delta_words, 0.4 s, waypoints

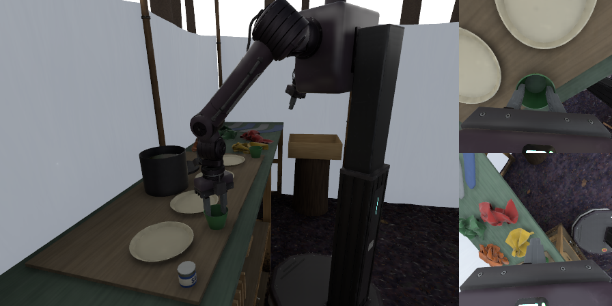R 354 201 1465, -20 95 23, 62 31 -72, 0. L -59 405 675, 0 100 0, 84 0 55, 44. Base. Camera 1266, -1 30 95, 100 4 0

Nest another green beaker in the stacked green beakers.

R right 0 L up 6 cw 1 open 3 B500500500
